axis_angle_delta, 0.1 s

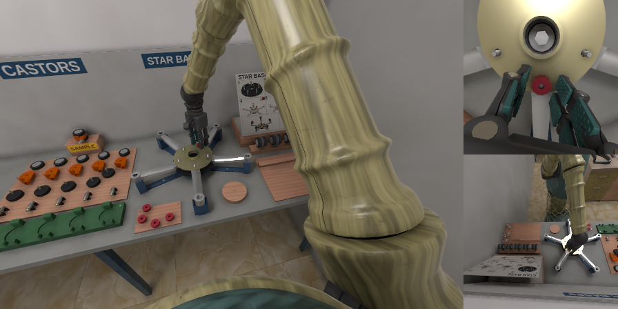R 806 -176 103, 0 -1 -100, 88 47 -1, 40. Base. Head -24 42. Camera 127 -35 625, 68 -30 -66, -40 -91 0

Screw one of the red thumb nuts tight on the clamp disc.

position: 0.0 0.1 0.0; rotation: 0.00 0.00 1.00 26.7
base: 0.0 0.0 0.0
head: 0.1 0.0
